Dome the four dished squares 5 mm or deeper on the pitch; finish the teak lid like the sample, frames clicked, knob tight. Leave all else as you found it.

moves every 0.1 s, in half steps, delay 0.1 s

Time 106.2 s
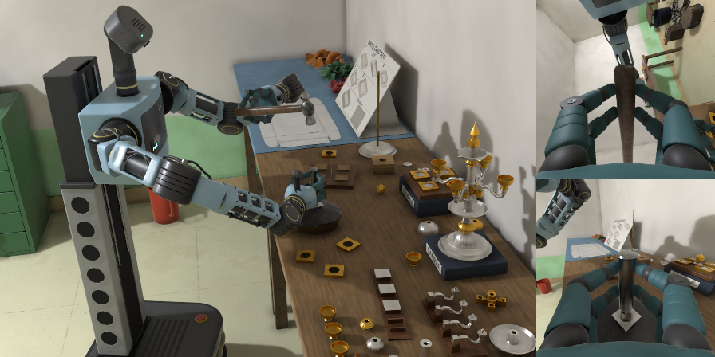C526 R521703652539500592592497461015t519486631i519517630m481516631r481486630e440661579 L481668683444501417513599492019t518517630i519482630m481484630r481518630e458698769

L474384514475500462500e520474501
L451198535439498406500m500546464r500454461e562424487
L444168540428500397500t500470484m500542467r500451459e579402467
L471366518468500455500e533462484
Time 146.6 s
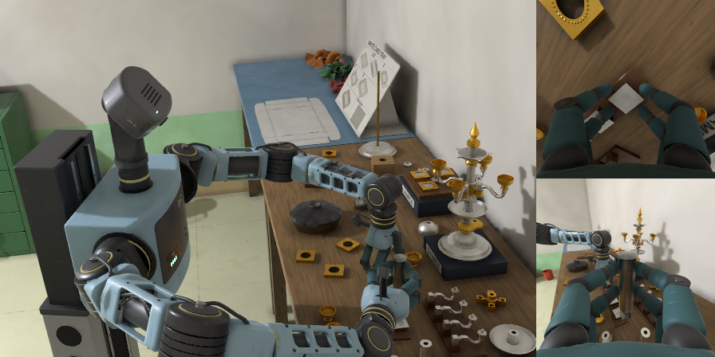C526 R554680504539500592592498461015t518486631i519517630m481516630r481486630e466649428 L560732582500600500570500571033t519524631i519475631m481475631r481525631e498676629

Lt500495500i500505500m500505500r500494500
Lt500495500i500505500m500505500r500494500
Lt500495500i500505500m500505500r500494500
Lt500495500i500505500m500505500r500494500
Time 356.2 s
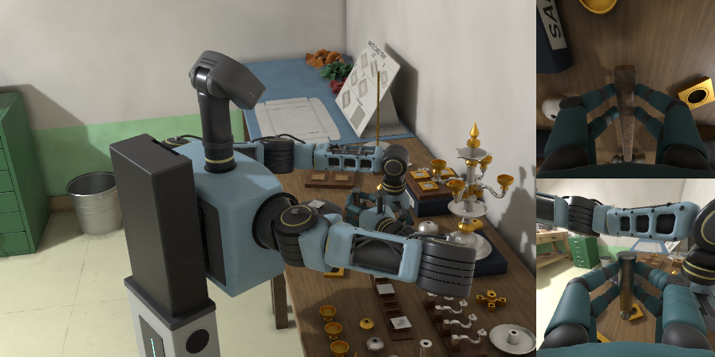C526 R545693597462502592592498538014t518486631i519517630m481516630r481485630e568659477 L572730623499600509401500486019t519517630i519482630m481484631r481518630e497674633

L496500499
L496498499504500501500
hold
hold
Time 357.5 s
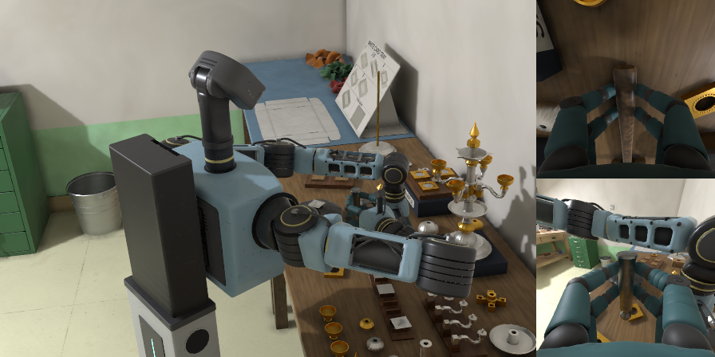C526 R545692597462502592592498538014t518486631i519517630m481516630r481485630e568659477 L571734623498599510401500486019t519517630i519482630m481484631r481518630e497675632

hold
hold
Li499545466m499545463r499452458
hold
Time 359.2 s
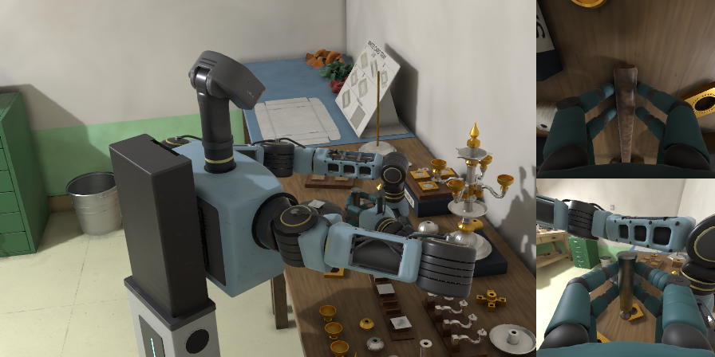C526 R545692597462502592592498538014t518486631i519517630m481516630r481485630e568659477 L571734623499599510401500487031t518524630i519476630m481477631r481524630e496675633

Rt501528484i499458470m499456465r499542467
Lr500501501
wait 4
L496498501500500502500
L496498501499500504500
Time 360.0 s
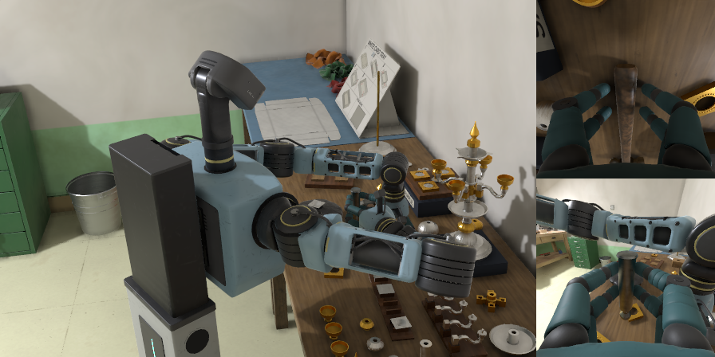C526 R545692597462502592592498538014t519486631i519517630m481516630r481485630e568659477 L571734623499599510401501487040t518528631i519472631m481472631r481528631e496675633

L496498501
hold
hold
L497494492496498497500
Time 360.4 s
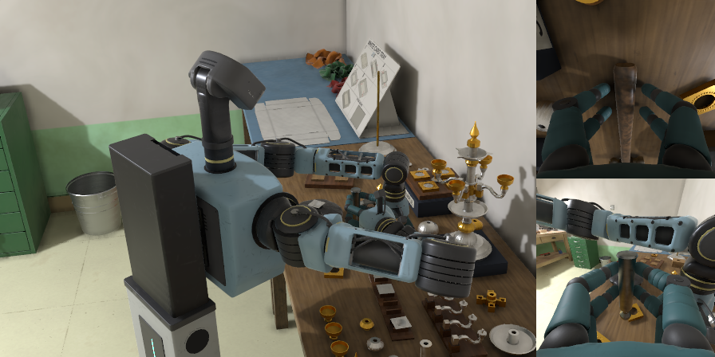C526 R545693597462502592592498538014t519486631i519517630m481516630r481485630e568659477 L571734623497599510401499487040t518528631i519472631m481472631r481528631e497675632

L500492484493498495500
L500498484
L500508488
L497510493498500500500
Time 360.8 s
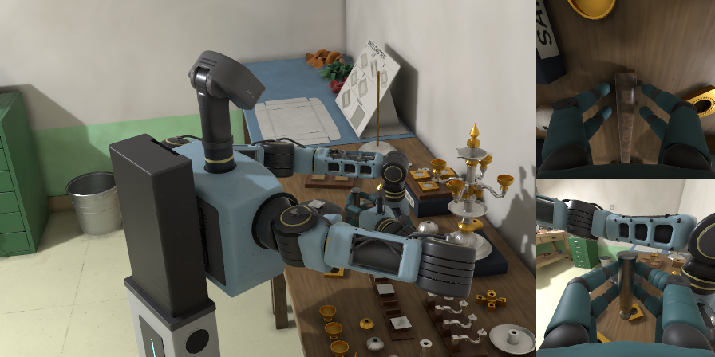C526 R545692597462502592592498538014t519486631i519517630m481516630r481485630e568659477 L572734621499600507401500486040t518528631i519472631m481472631r481528631e497675632

hold
hold
hold
Lt500495500i500505500m500505500r500494500
hold
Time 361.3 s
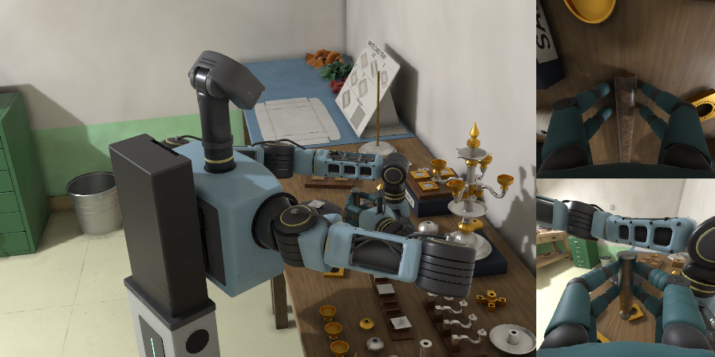C526 R545692597462502592592498538014t519486631i519517630m481516630r481485630e568659477 L572735620499600506401500486040t518528631i519472631m481472631r481528631e497676632

Lt500495500i500505500m500505500r500494500
Lt500495500i500505500m500505500r500494500
Lt500495500i500505500m500505500r500494500
Lt500495500i500505500m500505500r500494500
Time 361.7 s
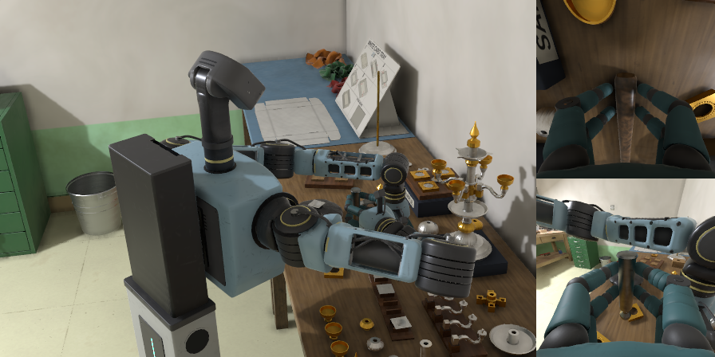C526 R545692597462502592592498538014t519486631i519517630m481516630r481485630e568659477 L572735620499600506401500486030t518522631i519476631m481478631r481521631e497676632

Lt500495500i500505500m500505500r500494500
Lt500495500i500505500m500499500r500499500
Lt500499499i500502499m500502499r500497498
Lt500486494i500523491m500523490r500476489
Lt500474486i500540476m500542475r500459474
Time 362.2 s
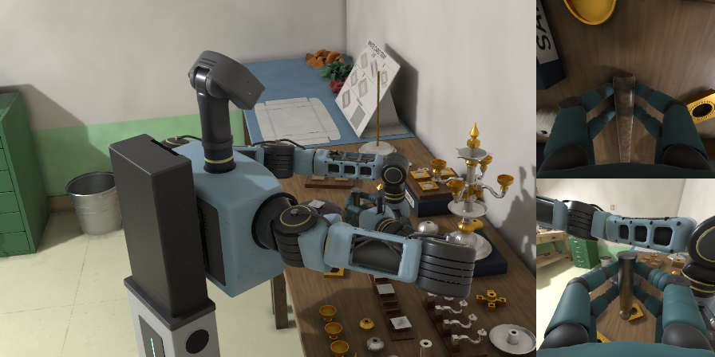C526 R545692597462502592592498538014t519486631i519517630m481516630r481485630e568659477 L572735620499600506401500486023t518518631i519478631m481479631r481518631e497676632

Lt500467479i500549463m500549462r500452461
hold
hold
L496474501t500469481
L496444501
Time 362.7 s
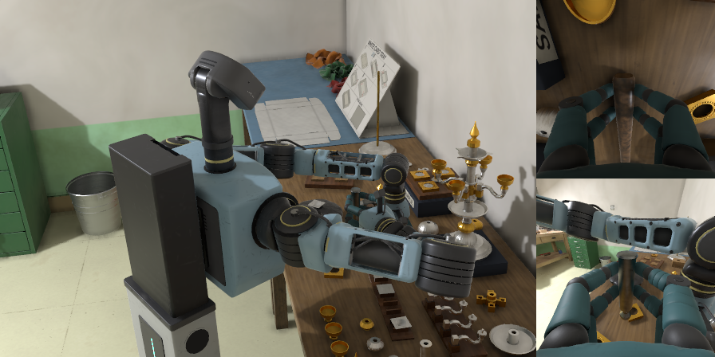C526 R545692597462502592592498538014t519486631i519517630m481516630r481485630e568659477 L572735620499600506401500486019t518515629i519480631m481481631r481516631e497676632

L498406502
L498386502
L496386499
L494408497
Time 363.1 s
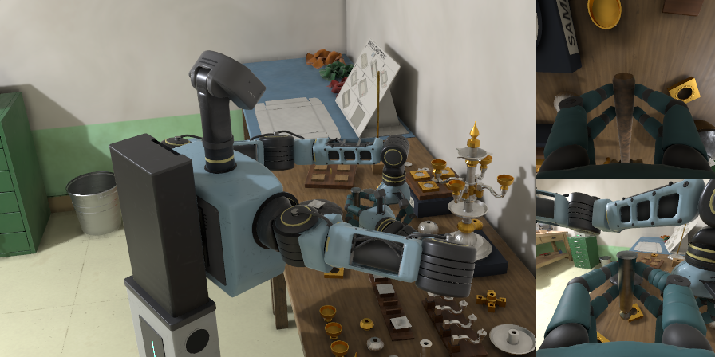C526 R545693597462502592592498538014t519486631i519517630m481516630r481485630e568659477 L572720621500600505401500486019t518515629i519481630m481481631r481516631e497671634

L496444499
L496474499
hold
hold
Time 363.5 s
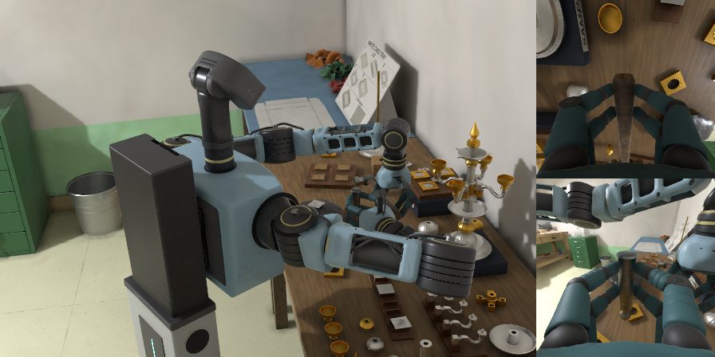C526 R545693597462502592592498538014t519486631i519517630m481516630r481485630e568659477 L572711621499600504401500486019t518515629i519481630m481481631r481516631e497666634

L496496499
hold
B498502500
B493510500
B486520500
B479531500
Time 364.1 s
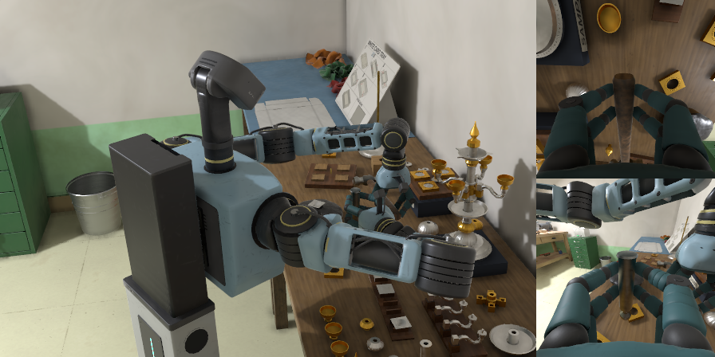C526 R544693597462502592592498538014t519486631i519517630m481516630r481485630e566659477 L571711621499600505401500486019t518515629i519481630m481481631r481516631e496666635

B473540500
B468548499
B465552499
B463554499
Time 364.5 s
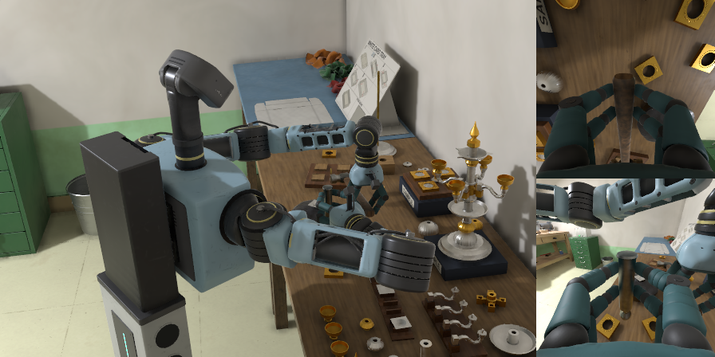C526 R525692604462502592592498538014t519486631i519517630m481516630r481485630e548659484 L552711627499600504401500486019t518515629i519481630m481481631r481516631e477666641

B463553500
B465551500
B468547500
B473541500
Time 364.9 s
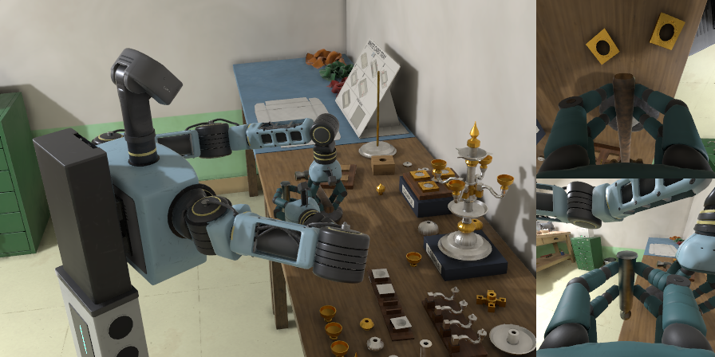C526 R499692612462502593592498538014t519486631i519517630m481516630r481485630e522659492 L526711635499600504401500486019t518515629i519481630m481481631r481516631e452666649

B478532500
B485521500
Lt500470482m500548461 B493510499
hold
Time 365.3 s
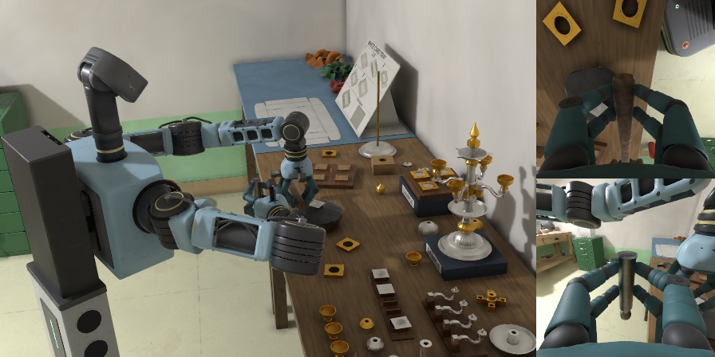C526 R482692618462502593593497538014t519486631i519517630m481516630r481485630e506659497 L509711641500600504401500486019t518515629i519481630m481481631r481516631e436666654

hold
hold
hold
hold
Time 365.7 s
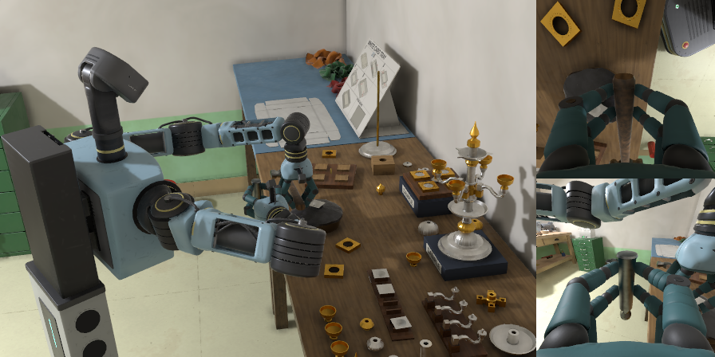C526 R483693617462502593593498538014t519486631i519517630m481516630r481485630e505659497 L510712641499600504401500486019t518516629i519481630m481481631r481516631e435666655

hold
hold
L496470499493508491500
L494442501484518482500
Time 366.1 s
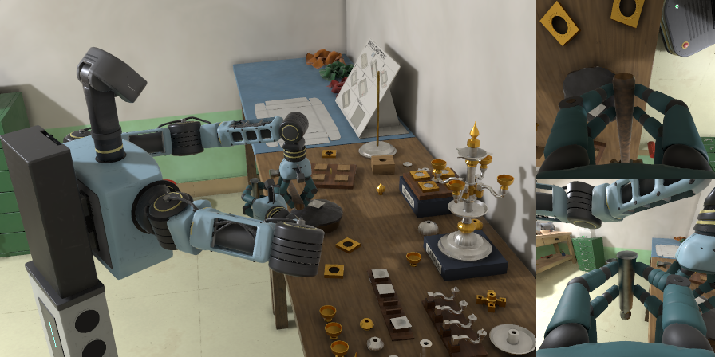C526 R483693618462502593593498538014t519486631i519517630m481516630r481485630e505659497 L509711641499600504401500486019t518515629i519481630m481481631r481516631e435666655

L491406505476530470500
L491384507471538464500
L493368505466544457500
R502498502 L493360503464546454500
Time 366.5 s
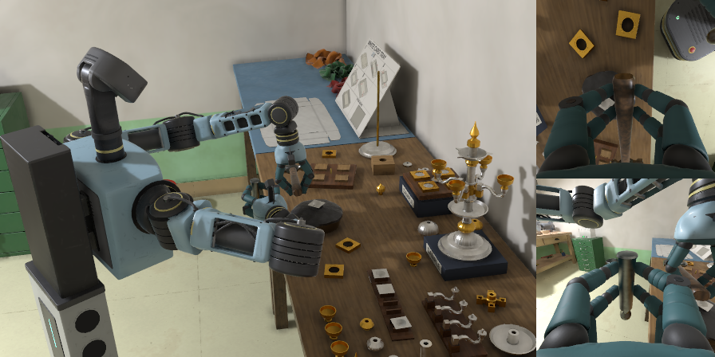C526 R483692618462502593593498538014t519486631i519517630m481516630r481485630e505659497 L509699641513599490401513499019t518515629i519481630m481481631r481516631e430666664

R520498519 L493360505464548453500
R545500541 L493360505464548453500
R575502567 L495360507462548452500e488476516
R598502589 L495362507462548452500
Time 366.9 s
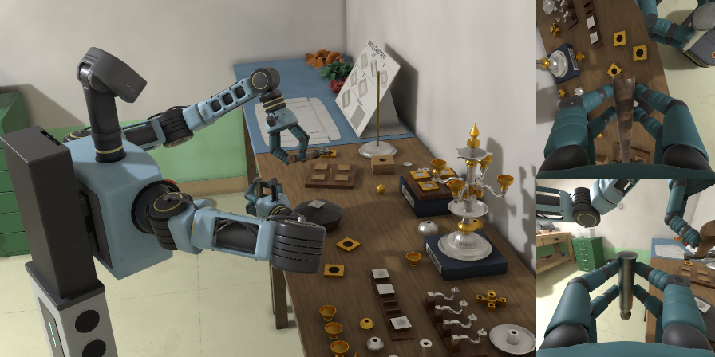C526 R486693620462502593592498538014t519486631i519517630m481516630r481485630e506658500 L509676641532587462411541519019t518515629i519481630m481482631r481516631e425664671

R613502601 L489370508462546452500
R618502606 L474384510463546450500
R619504604 L447414521463546450500
R611506599 L419446531461546450500
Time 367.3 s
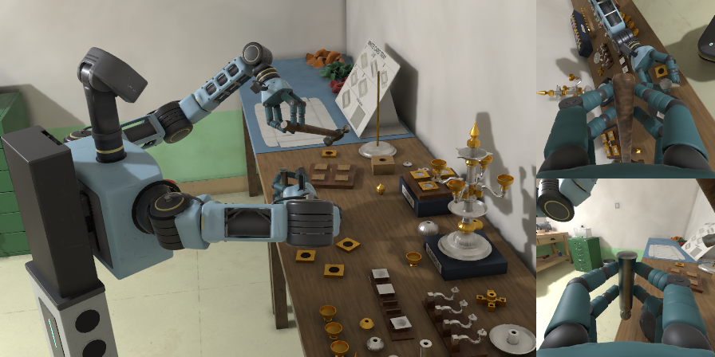C526 R504694636461502592592498539014t519486631i519517630m481516630r481485630e512656519 L508653641538565433432568528019t519515629i519480630m481482631r481516631e424661672

R591516582 L393476541461546450500
R566522562 L376496545461548450500t500470484
R537518536 L372516545463548450500
L377534541462548452500
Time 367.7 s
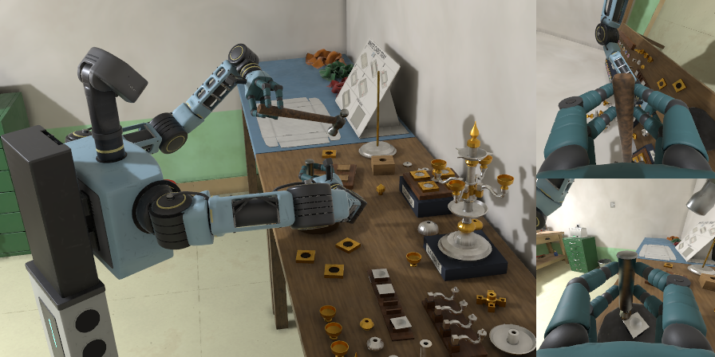C526 R521697651461502592592498539014t519486631i519517630m481516630r481485630e513659538 L493646647531536412462590523019t519515629i519480630m481482631r481516631e417672677

L392560535464546454500e447584501
L409580529467540459500e450574499
L435586519478530469500e460558494
L460576510487520480500e475542490
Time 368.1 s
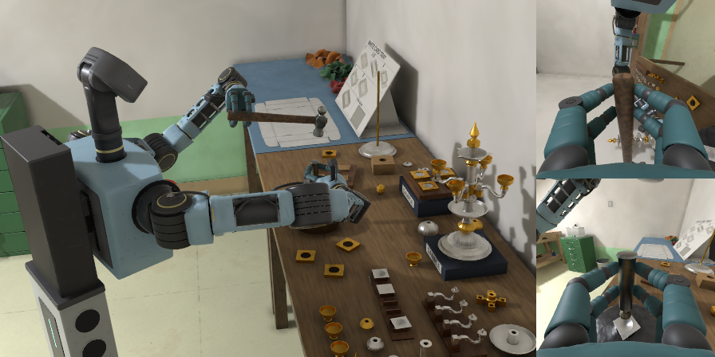C526 R523698653462502592592498538014t519486631i519517630m481516630r481485630e513661541 L474653654513509401491599508019t519515630i519480630m481482631r481517631e408688678

L479548503
L490524499
R498496498
hold
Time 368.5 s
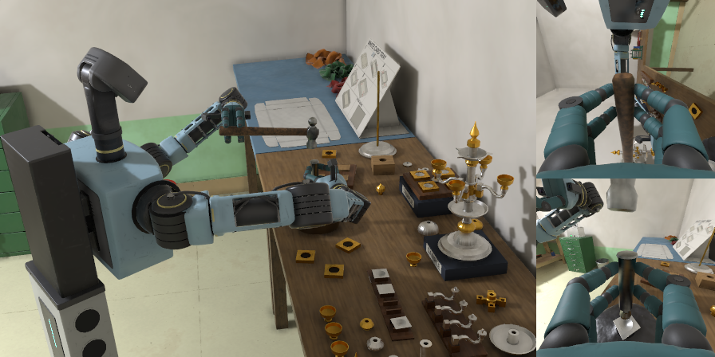C526 R523698653462502593593498538014t519486631i519517630m481516630r481485630e513661541 L469663655505502400498600502019t519515630i519480630m481483630r481517631e404693677

hold
hold
Le497492506
Le485482518
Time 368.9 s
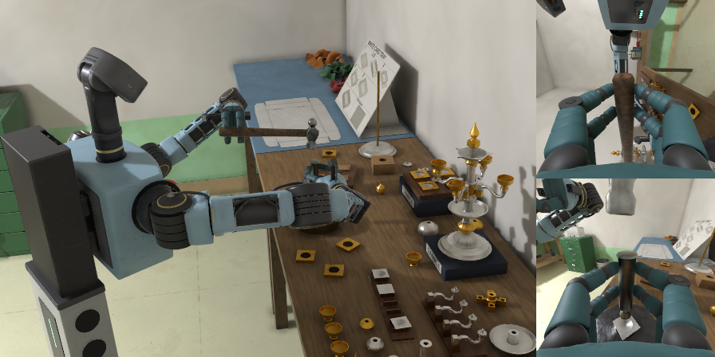C526 R523698653462502593593498538014t519486631i519517630m481516630r481485630e513661541 L469664655504503400498600503019t519515630i519480630m481483630r481517631e404693677

Le475470531
L496498497e471462536
Le471458534
Le478466525
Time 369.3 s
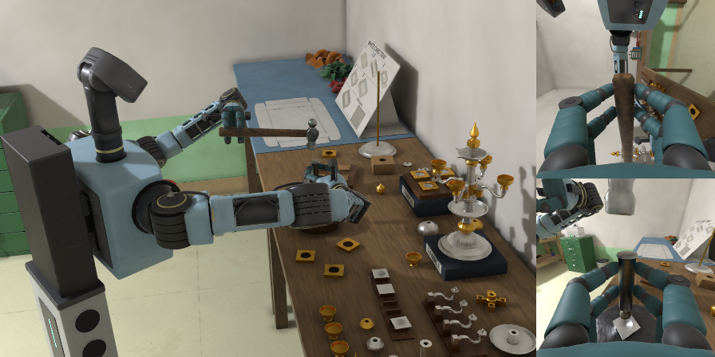C526 R523698653462502593593498538014t519486631i519517630m481516630r481485630e513661541 L469664655504503400498600503019t519515630i519480630m481483630r481517631e401689681

hold
hold
hold
hold
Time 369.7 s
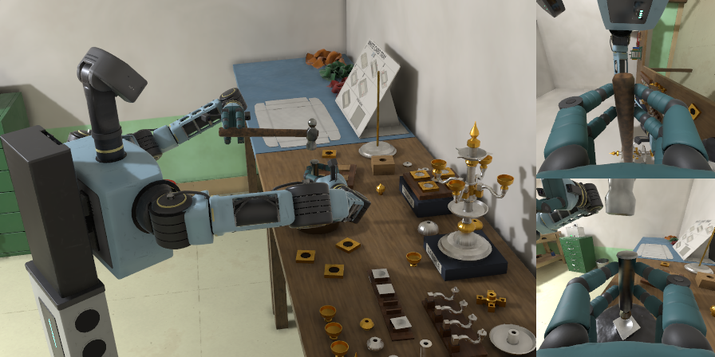C526 R523698653462502593593498538014t519486631i519517630m481516630r481485630e513661541 L469664655504503400498600503019t519515630i519480630m481483630r481517631e397685684

R499506496498500498500 L498522498499500494500r500452460
R501516494 L498546498499500492500
R501524494 L499562496499500490500
R501522496 L497560495499500490500
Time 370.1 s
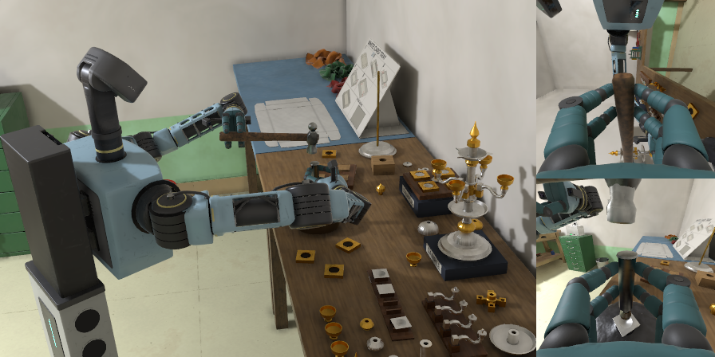C526 R523700653462503593593497538014t519486631i519517630m481516630r481485630e513661541 L469668655505502400500600502019t519515630i519480630m481483630r481517631e397687684

R501514496 L496540497
L496520497501500492500
Le502494502
hold
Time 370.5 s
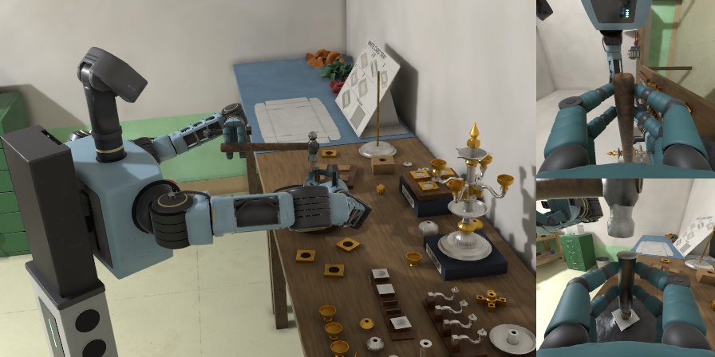C526 R524702652462503593593497538014t519486631i519517630m481516630r481485630e513663542 L469675655505502400502600502019t519515630i519480630m481483630r481517631e396690682

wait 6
Rt499528484i501458470m501456465r501542466
hold
hold
hold
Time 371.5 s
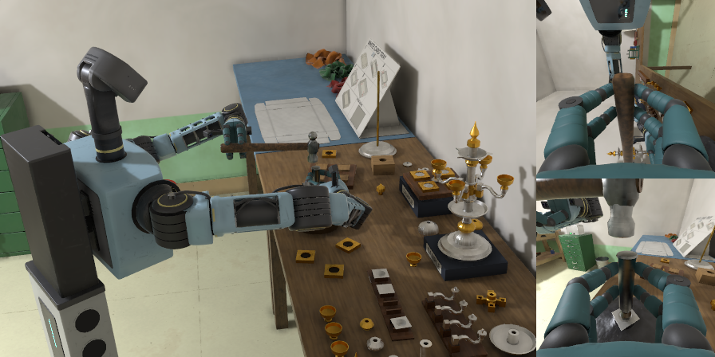C526 R524703652462503593593497538014t518486631i519517630m481516630r481486630e513663542 L469675655505502400502600503019t519515630i519480630m481483630r481517631e396689683

R496500497
R496502497
R498504498
R498506498
R498508498
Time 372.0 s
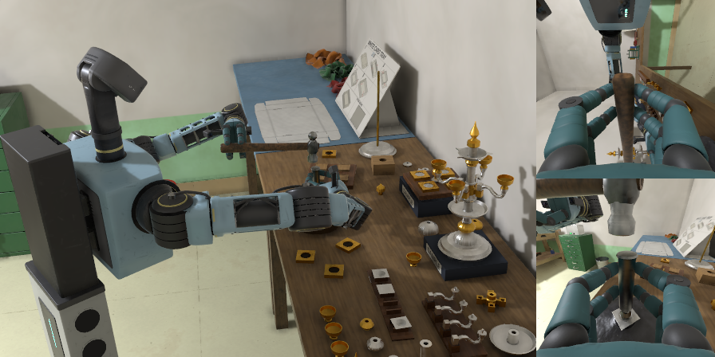C526 R524703652462503593593497538014t518486631i519517630m481516630r481485630e513663542 L469675655505502400502600503019t519515630i519480630m481483630r481517631e396689683

R498506498
hold
R498504498
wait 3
L490428497501500468500
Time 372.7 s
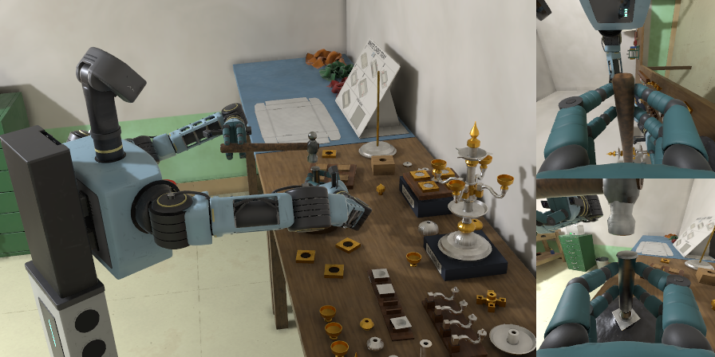C526 R524703652462503593593497538014t518486631i519517630m481516630r481485630e513664542 L469675655505502400503600503019t519515630i519480630m481483630r481517631e396689683

R498502498 L480350495499500435500
L464254495498500399500t499471484i501548463m501546462r501451459e530436514
L454234496499500391500e543418512
L480398497498500455500e516470504
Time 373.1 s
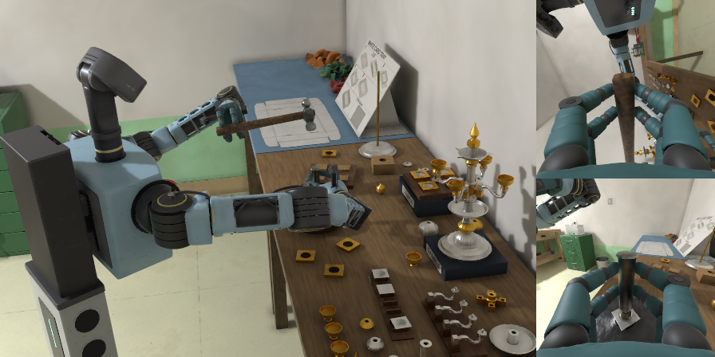C526 R524703652462503593593497538014t518486631i519517630m481516630r481485630e513663542 L467656655505501400530596503019t519516630i519480630m481484630r481518631e398685684

L519620497498500540500e485540490
L557806500498500611500e479586475
R500504500 L563840501498500625500e501578464
L521638497501500551500e500530486
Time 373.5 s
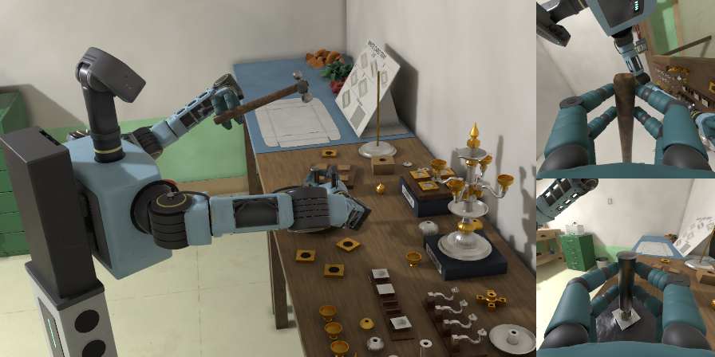C526 R524703652462503593593497538014t518486631i519517630m481516630r481485630e513664542 L468659655505501400527596502019t518516630i519481630m481483630r481517631e398686684

L473382494502500456500e496474514
L438198495504498387500t500468482i501545465m501547461r501452459e508426529
R499500496 L432168496502500371500t500469483i501546464m501542465r501448458e533404523
L468366497500500445500e517462508
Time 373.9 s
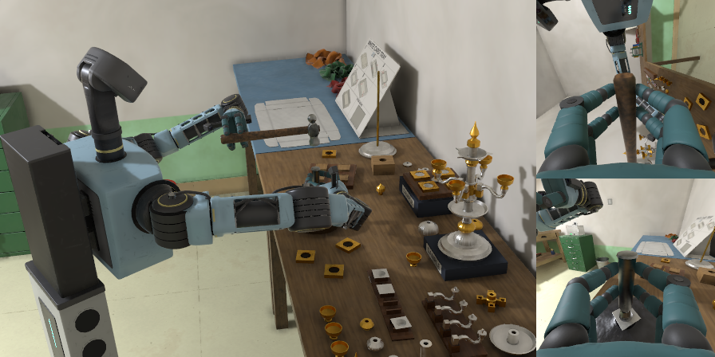C526 R523703652462503593592498538014t518486631i519517630m481516630r481485630e513664542 L468660655505501400525597502019t519517630i519482630m481485630r481520631e398686684

R500502498 L517604496497502536500e491534491
L557798500497500609500i501545465m501546462r501451458e482584473
R500504498 L561836501499500623500e503578462
R501504496 L519636497501500549500e498532486
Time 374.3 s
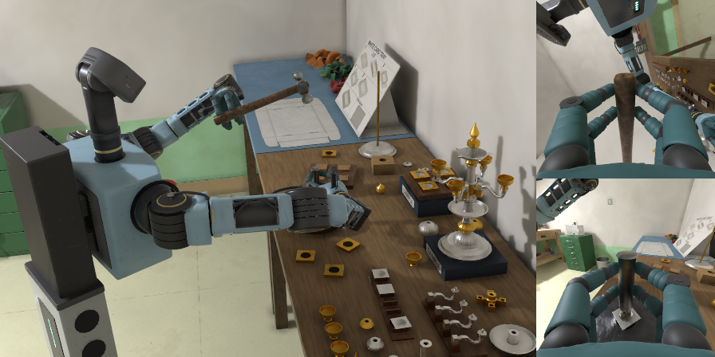C526 R523703652462502593593497538014t518486631i519517630m481516630r481485630e513664543 L468659655505501400527596502019t518517630i519482630m481483630r481517631e398685684

L473382494502500456500i501546464m501544463r501450458e496476514
R499502496 L440198496504498387500t500468482i501545465m501546462r501452459e508428529
L434168497502500373500t499470483i501547464m501543465r501449458e533404523
R501500496 L468366495500500445500e515464508
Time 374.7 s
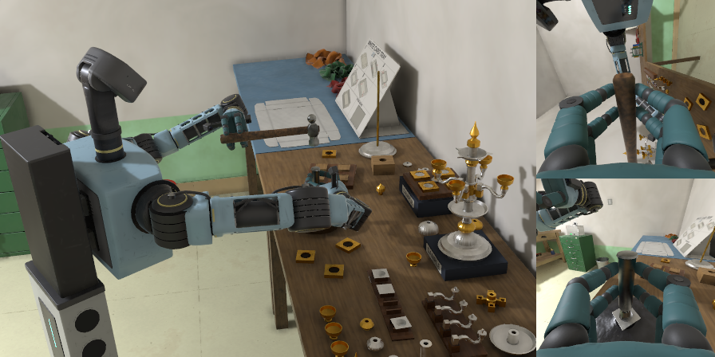C526 R524703652462503593593498538014t518486631i519517630m481516630r481485630e513664542 L468659655505501400525597502019t519517630i519482630m481485629r481519631e398686684

L517606496499502536500m501543465r501449457e487534490
R500502498 L557798500497500609500t500468482i501545465m501545463r501451458e479584475
L563836501499500623500e503578462
R500504498 L519636497501500549500e498530486
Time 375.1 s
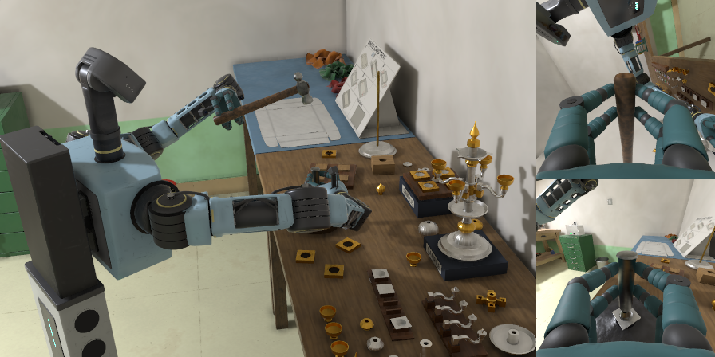C526 R524703652462502593593497538014t518486631i519517630m481516630r481485630e513664542 L468659655505501400526596502019t518517630i519482630m481483630r481518631e398686684

L473382494503500454500e496474514
R499502496 L440198496502498385500e508426529
R499500496 L434168497500500371500t500470483i501548463m501543465r501449458e533406523
L468366497500500445500e515464508
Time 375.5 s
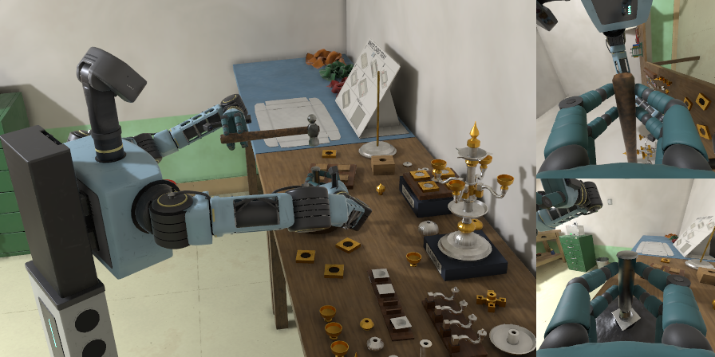C526 R524703652462503593593498538014t518486631i519517630m481516630r481485630e513664542 L468660655505501400525597502019t519516630i519481630m481485629r481519631e398686684

L515604496499502536500e489532492
R500502498 L557798500499500609500i501546464m501546463r501451458e482584473
R500504500 L563836501499500623500e503578462
L521636497501500549500e500532484
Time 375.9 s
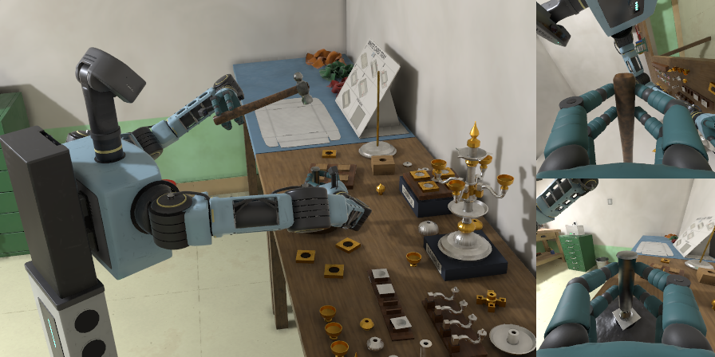C526 R524703652462503593593497538014t518486631i519517630m481516630r481485630e513664543 L468659655505501400527596502019t519516630i519481630m481483630r481518631e398685684

L473382494502500456500i501547464m501544464r501450458e496474514
L440198496504498387500i501545465m501547463r501452459e508426529
R499502496 L432168496502500373500t499470483i501547463m501542465r501449457e533404523
L468366497500502445500e515464506
